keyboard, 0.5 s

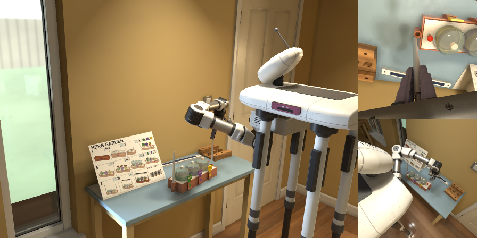R 229 663 1929, -19 98 9, -39 1 -92, 11. Base. Camera 900, 1 28 96, 100 -3 0

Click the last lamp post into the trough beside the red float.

> a1 f7 s8 x11
